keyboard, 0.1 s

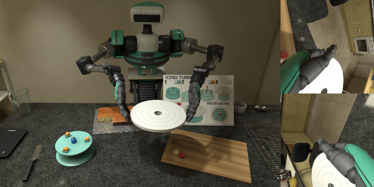R -22 474 807, 83 4 -55, -41 71 -58, 26, tips 69 87 87, 31 122 116, 5 134 119, -20 127 112, -45 108 98. L 175 477 807, -86 3 -51, -38 -70 60, 27, tips 68 -87 86, 31 -125 114, 6 -134 119, -21 -126 114, -45 -106 98. Base. Camera 787, 0 48 88, 100 0 0

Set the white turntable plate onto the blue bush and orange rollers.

R> little 1 -1 1 B -1 -2 0.0
